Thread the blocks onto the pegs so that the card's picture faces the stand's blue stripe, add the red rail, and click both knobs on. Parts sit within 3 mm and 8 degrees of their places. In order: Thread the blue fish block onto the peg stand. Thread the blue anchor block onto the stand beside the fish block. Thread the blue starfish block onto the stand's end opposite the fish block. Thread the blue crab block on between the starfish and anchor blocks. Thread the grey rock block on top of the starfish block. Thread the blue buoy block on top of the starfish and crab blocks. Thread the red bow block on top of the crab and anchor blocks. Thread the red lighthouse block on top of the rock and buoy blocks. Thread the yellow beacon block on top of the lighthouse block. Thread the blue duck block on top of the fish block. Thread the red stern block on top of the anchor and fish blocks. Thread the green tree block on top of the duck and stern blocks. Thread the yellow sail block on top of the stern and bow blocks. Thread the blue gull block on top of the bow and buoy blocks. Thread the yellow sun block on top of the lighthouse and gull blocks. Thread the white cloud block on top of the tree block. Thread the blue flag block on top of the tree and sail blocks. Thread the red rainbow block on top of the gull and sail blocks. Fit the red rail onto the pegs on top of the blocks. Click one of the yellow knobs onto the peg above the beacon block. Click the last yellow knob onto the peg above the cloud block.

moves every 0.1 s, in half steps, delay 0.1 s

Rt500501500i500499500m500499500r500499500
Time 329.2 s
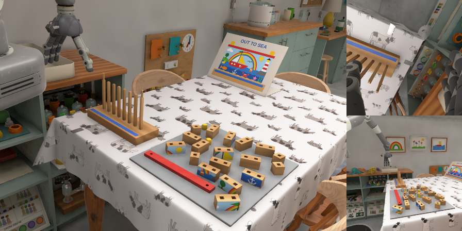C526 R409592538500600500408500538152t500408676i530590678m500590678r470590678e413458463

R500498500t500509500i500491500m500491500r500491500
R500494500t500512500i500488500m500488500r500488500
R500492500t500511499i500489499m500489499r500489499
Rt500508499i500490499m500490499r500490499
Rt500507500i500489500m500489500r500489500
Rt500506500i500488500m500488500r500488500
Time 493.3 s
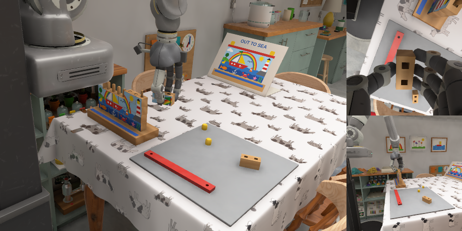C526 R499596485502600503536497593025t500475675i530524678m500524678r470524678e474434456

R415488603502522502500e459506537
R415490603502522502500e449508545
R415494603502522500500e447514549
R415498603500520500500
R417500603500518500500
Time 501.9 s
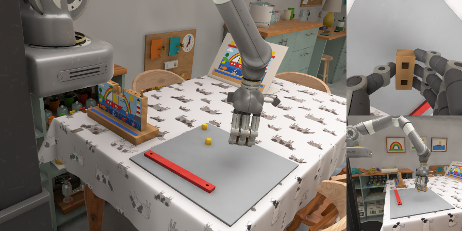C526 R567626483500600498492498400024t500476674i530523677m500523677r470523677e506483482

R396442552498432502500
R395446554498426500500t500519493r500488497
R394450554498422502500
R395452554498420502500
R398454552500418502500
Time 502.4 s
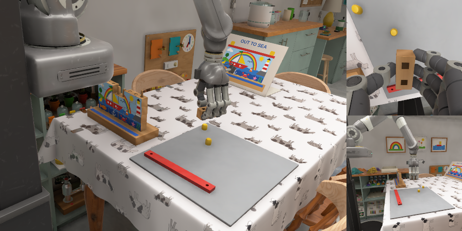C526 R537611497503600498558497418024t500476674i530523677m500523677r470523678e487460482

R398456550500418502500i500489497m500490497r500489496
R398458550498418502500t500518493
R398460552498420500500t500518494
R397462554500420500500
R394462554500420502500
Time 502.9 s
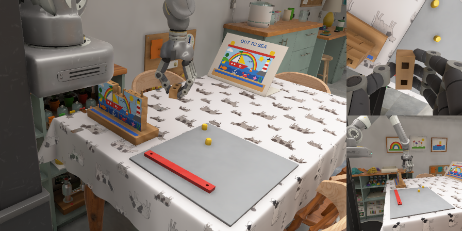C526 R508599512504600500599496485024t500475675i530523678m500523677r470523678e470446478

R391466555498422502500t500517494i500490497m500491498r500490497
R391470557500426500500
R387474557500432502500t500516494i500491497m500492497r500491497
R387482555500440502500m500492497
R395496554500450500500t500515495
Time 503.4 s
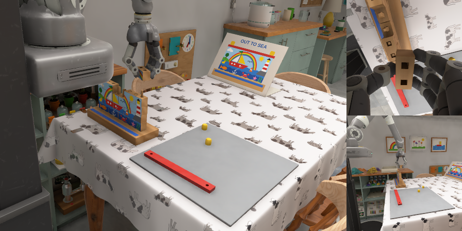C526 R477591527504600502584496554024t500475675i530523678m500523678r470523678e456440475

R408510548500462500500m500493498
R439526532500478502500
R469534516500492502500i500492498
R491522505
R498506500
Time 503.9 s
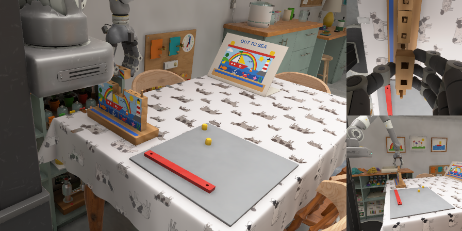C526 R459596536503600502568496573025t500475675i530523678m500523678r470523678e448444481

hold
R502500498502500500500
R502500500
hold
R500502500t500514495r500492497
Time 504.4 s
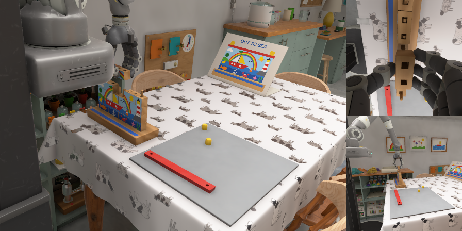C526 R459596536503600503568496573025t500475675i530523678m500523678r470523678e449444482

R500518498
R500536498
R500542500
R500538500500498500500
R500530500
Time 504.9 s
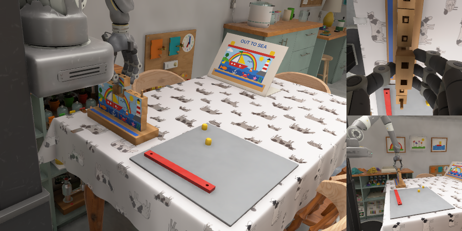C526 R459604536503600503568496573025t500475675i530523678m500523678r470523678e449448486

R500524498
R500528500
R498534500
R500530500
R500522498
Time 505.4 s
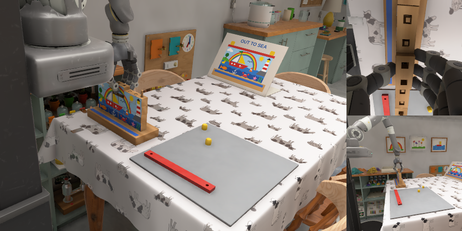C526 R459613536503600503568496574025t500475675i530523678m500523678r470523678e450454492

R500512498
R500504500
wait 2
Rt500511497i500497499m500496499r500497500
Rt500496504i500518505m500514505r500521506
Rt500463508i500553504m500532506r500553504
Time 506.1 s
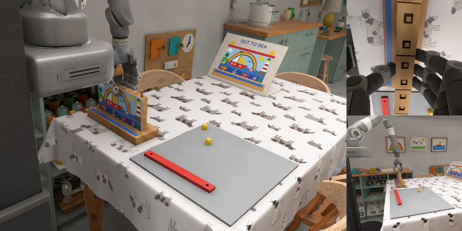C526 R459615536503600503568496574025t500475675i530524678m500524678r470524678e450456493

Rt500445505i500582490m500548504r500582489
Rt500441498i500572481m500551497r500571481
Rt500460493m500537494
Rt500480494m500520494r500517490
Rt500489495i500514490m500508497r500512490
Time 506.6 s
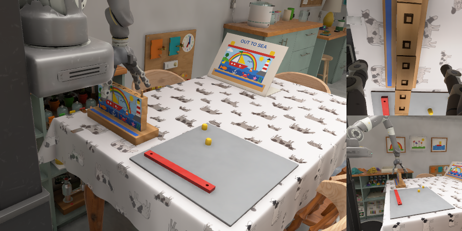C526 R459615536503600503567496574148t500414679i530612667m500586680r470613666e450456493

Ri500511492r500509492
R500494500t500505499i500508493m500492500r500507494
R500482500t500511500m500488500
R500468500t500511500m500489500
R500456498t500510499i500501499m500490499
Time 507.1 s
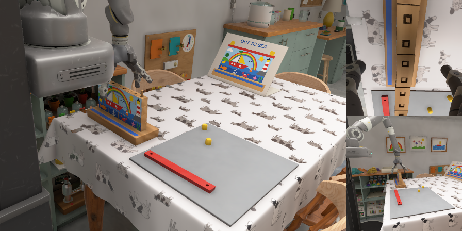C526 R459612536503600503567496574140t500417677i530624657m500580679r470623658e450455492

R505452497t500507499m500489499
R509456491t500507500m500489500
R521464483t500506500m500488500
R536472471t500507500m500487500
R550480459t500508500m500488500
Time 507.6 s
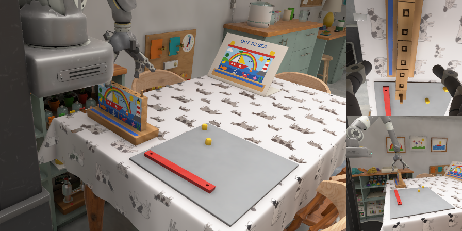C526 R463601534503600503567496574112t500427676i530625656m500563678r470625657e450446484

R557488453t500508499m500488500
R560496448t500509499m500488497
R562502446t500509500m500488493
R560508444498498500500t500510500m500487486
R558510444t500510500m500488485
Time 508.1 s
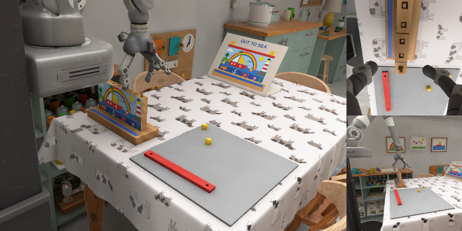C526 R479599520503600503567496574080t500439676i530625656m500543673r470625657e460442476

R557512441t500510500m500496492
R553516441t500510497m500497496
R551518438t500512490m500498498
R547520436500498500500t500512486
R545522436t500512485m500498499
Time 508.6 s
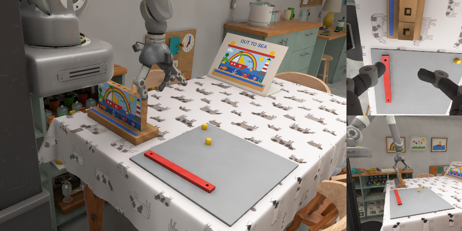C526 R494603503503600503566496575054t500456670i530625656m500533660r470625657e473442471

R543526435t500508495i500499501m500496499
R541528435498500500500t500505503i500495504m500487496r500497503
R537528435t500497503i500500501m500500501r500500499
R535530434500500500500t500499496i500501499m500504501r500501499
R533534434500498500500t500501495r500502498
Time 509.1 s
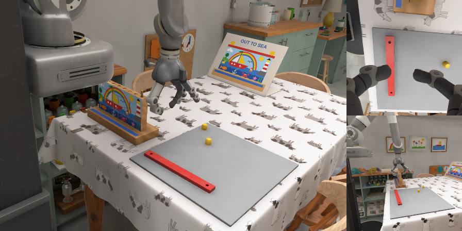C526 R506611485502600502566497575039t500465663i530623658m500527659r470623659e487445465

R532538434
R529540435
R527544439
R524550445500500500500
R518550456
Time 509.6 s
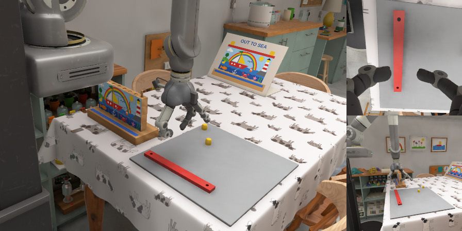C526 R514622467502600502565497576043t500466658i530624657m500532660r470625657e502454459

R512546469
R509540481
R503530490
R501518496
R500508500
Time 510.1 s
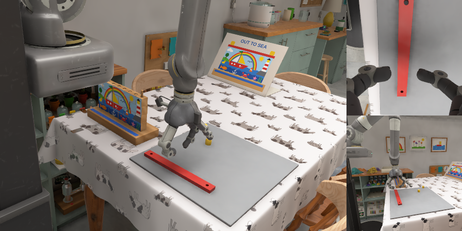C526 R517633461501600502565497576043t500466658i530624657m500532660r470625657e512465459

hold
hold
R502524500498500502500t500503499
R502552500t500505499i500499501m500497499r500499501
R500568502498500502500t500502499i500501500m500498500r500501500
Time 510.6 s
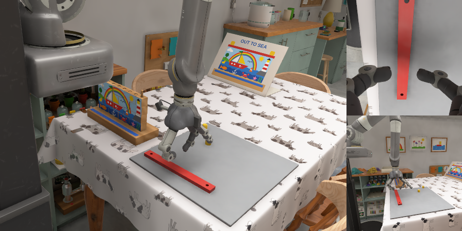C526 R517638461501600501565498576041t500467658i530624657m500532660r470625657e514468461

R500570500498500502500t500503499i500499501m500496499r500499501
R500554500t500505498i500493506m500493497r500494505
R500534500t500503501i500500501m500497501r500499500
R500516500t500503501i500502498m500497502r500503497
R498506500t500502501m500497502
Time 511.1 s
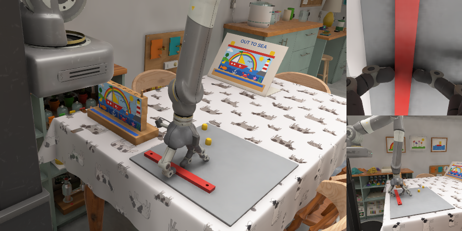C526 R517652461500600500565500576030t500472657i530622659m500526659r470618662e519484466

Rt500498500m500495500
Rm500495500
Rt500501499i500500501m500497499
Rt500506498i500496504m500493497r500501499
R500500498t500511496i500493506m500488493r500497502
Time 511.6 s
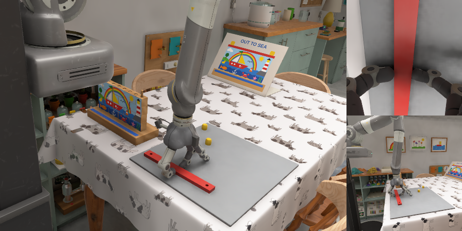C526 R517653461500600500565500576027t500471658i530625657m500522660r470620661e519485467

Ri500493506m500486493r500493505
Rt500511496i500492506m500485493r500492506
Ri500492506r500493505
Ri500492506r500494505
Ri500492505
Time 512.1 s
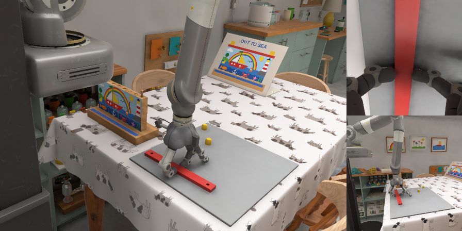C526 R517652461501600501565498576024t500474657i530615665m500522659r470614666e519485467

Ri500492505r500495503
R496504497
R496500497i500492505r500494504
R496480497i500492505r500492505
R498454500i500492505r500492505
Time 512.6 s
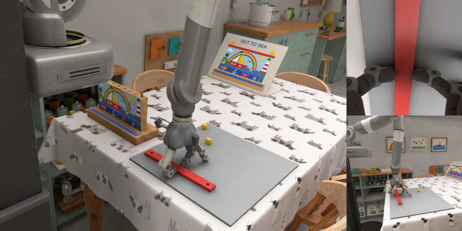C526 R517651461501600502565498576024t500475657i530610668m500522659r470611668e519484466

R499420504i500492505r500493504
R495394505i500492504r500494503
R490382513
R483378524i500496502r500495502
R470384538i500496501r500495502
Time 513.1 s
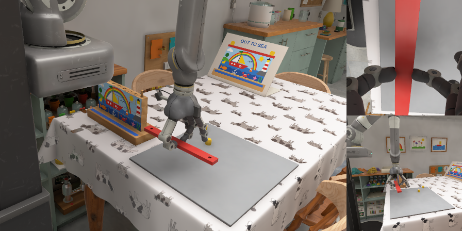C526 R515625463501600501565499576024t500475657i530598675m500522659r470601674e509461459

R461392551498502502500
R450404566i500498501r500497502
R442418579500502502500
R435436590e425460504
R430450595500502502500e435476515
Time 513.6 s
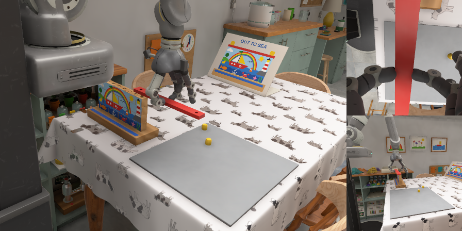C526 R502599480501600500566500575024t500475657i530595676m500522659r470596676e483437454

R427466601e442488528
R423480602e452500538
R423492602500502500500e459510547
R423502602e464518554
R423512602e465526560
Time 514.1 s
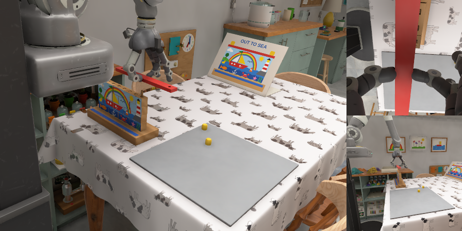C526 R481592508501600499568500574024t500475657i530594676m500522659r470595677e467435463

R425520601
R430526593502500500500
R438532582
R455532558
R473530537
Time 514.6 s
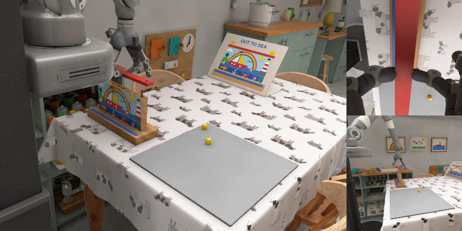C526 R462599533501600499568500574024t500475657i530594676m500522659r470595677e457445481

R490516517
hold
hold
R500500498
hold
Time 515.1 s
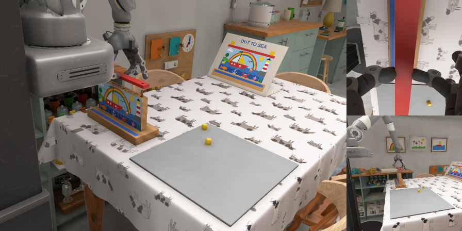C526 R459602537501600500568500574024t500475657i530594676m500522659r470595677e455448486

hold
R500508498500502502500
R498518498
R500520500
R500518500
R500518500
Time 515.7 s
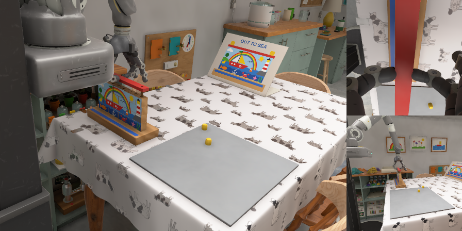C526 R459605537500600500568500573024t500475657i530594676m500522659r470595677e456451488

R500522500
R500524500
R500522498
R500512498
hold
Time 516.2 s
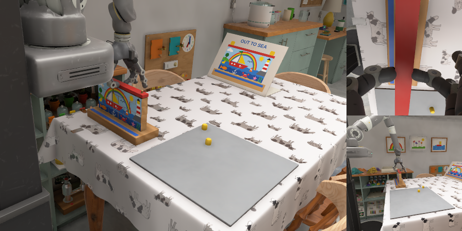C526 R459612536500600500568501573024t500475657i530594676m500522659r470595677e456455491

R500500500
hold
Rt500507497m500488495r500500499
Rt500502499m500496499r500500499
Rt500499500m500501500r500501500
Rt500498500m500502500r500501500
Rt500497500m500502500
R500500500
hold
